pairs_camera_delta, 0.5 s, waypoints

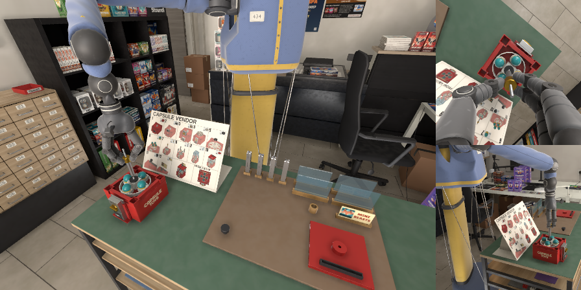R -329 44 717, 2 85 53, -99 7 -8, 13, tips 0 -18 176, 15 18 178, -15 18 178. Base. Camera 650, -2 -84 -55

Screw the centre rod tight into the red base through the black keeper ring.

position x=+0 y=+3 z=+2 rotation rx=-0.2 ry=+0.0 rz=+0.1 grip=-13 thumb thumb_x=+0 thumb_y=+18 thumb_z=-8 index index_x=+0 index_y=-14 index_z=-6 middle middle_x=+0 middle_y=-16 middle_z=-6 | base forward=+0 left=+0 turn_left=+0.0
